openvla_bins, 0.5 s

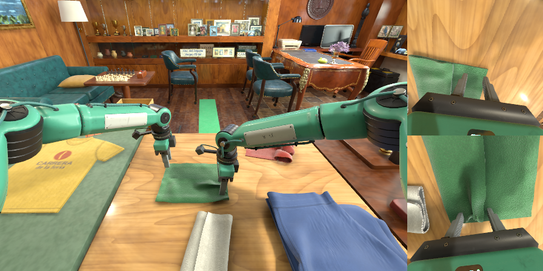R 67 184 694, -7 85 52, 0 -52 85, 57. L -146 104 765, 7 84 54, 0 -54 84, 37. Base. Head 0 32. Camera 1325, 0 -85 -53

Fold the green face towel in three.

129 105 116 128 128 128 122 128 129 128 128 128 128 85 128 128 128 128 128
